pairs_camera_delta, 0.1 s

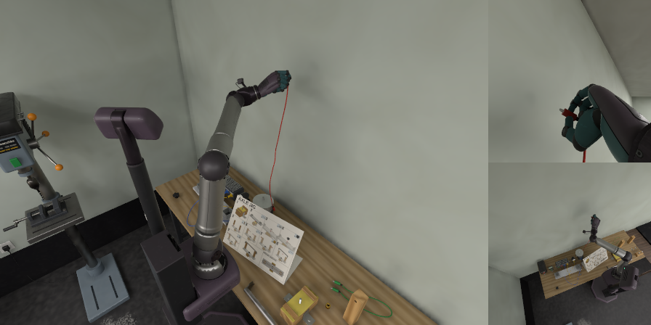R 187 -327 1044, 90 2 43, 35 -60 -72, 0, tips 17 35 105, 19 57 108, 6 45 63, -10 42 56, -22 41 51. Base. Camera 1229, -3 -82 -57

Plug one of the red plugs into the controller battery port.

position x=-13 y=-46 z=-23 rotation rx=+0.9 ry=+2.4 rz=+0.9 grip=-1 thumb thumb_x=+3 thumb_y=+19 thumb_z=-13 index index_x=+4 index_y=-21 index_z=-15 middle middle_x=+0 middle_y=+0 middle_z=+0 ring ring_x=+0 ring_y=+0 ring_z=+0 little little_x=+1 little_y=-1 little_z=+1
